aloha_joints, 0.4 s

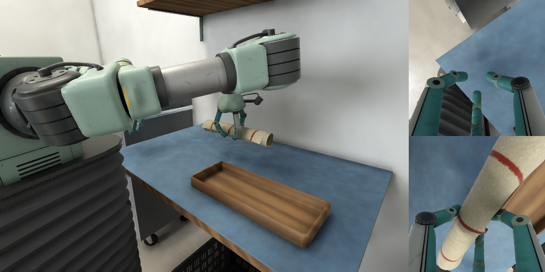R joints 105 50 -102 99 -120 101 33, 536 -304 121, 14 -4 -99, -95 27 -14, 49, tips 0 -40 147, 21 19 144, -22 20 144. L joints 91 32 -85 111 -126 117 23, 454 120 100, 0 0 -100, 96 -28 0, 40, tips 0 28 146, 24 -14 146, -24 -14 146. Torso joints 257. Base. Camera -137 -584 368, 81 48 -33, 50 -86 -3
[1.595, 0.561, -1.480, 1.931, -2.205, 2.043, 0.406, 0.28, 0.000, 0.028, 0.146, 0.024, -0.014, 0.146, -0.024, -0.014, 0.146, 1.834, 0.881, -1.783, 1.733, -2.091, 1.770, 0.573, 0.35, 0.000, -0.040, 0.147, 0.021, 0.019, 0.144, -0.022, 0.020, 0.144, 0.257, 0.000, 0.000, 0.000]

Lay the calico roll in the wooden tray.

[1.595, 0.560, -1.481, 1.930, -2.206, 2.043, 0.405, 0.28, 0.000, 0.028, 0.146, 0.024, -0.014, 0.146, -0.025, -0.014, 0.147, 1.928, 1.249, -1.819, 2.066, -2.138, 1.851, 0.489, 0.24, 0.000, -0.019, 0.141, 0.012, 0.007, 0.139, -0.012, 0.007, 0.139, 0.257, 0.000, 0.000, 0.000]
